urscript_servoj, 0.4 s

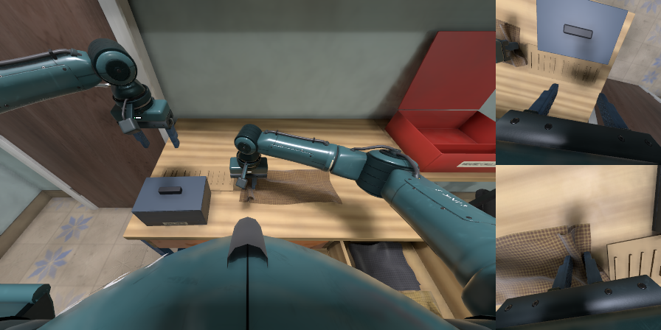R joints 65 13 -82 83 65 -89 69, 454 -3 794, 1 0 -100, -1 100 0, 23. L joints 99 53 -94 106 91 -87 53, 470 239 975, 10 0 -99, 0 100 0, 73. Torso joints 371. Base. Head 0 49. Camera 107 0 1296, 66 0 -75, 0 -100 0
servoj([1.1272, 0.2182, -1.4361, 1.4504, 1.1291, -1.5449, 1.1996]) # right
rq_move(202) # right
servoj([1.7198, 0.9225, -1.6480, 1.8424, 1.5846, -1.5252, 0.9197]) # left
rq_move(85) # left
set_torso([0.371])
set_base([0.000, 0.000, 0.0000])
set_head([-0.0012, 0.8511])

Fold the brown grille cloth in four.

servoj([1.1217, 0.2296, -1.4394, 1.4553, 1.1271, -1.5436, 1.1943]) # right
rq_move(221) # right
servoj([1.7200, 0.9210, -1.6480, 1.8404, 1.5850, -1.5259, 0.9191]) # left
set_base([0.000, 0.000, 0.0001])
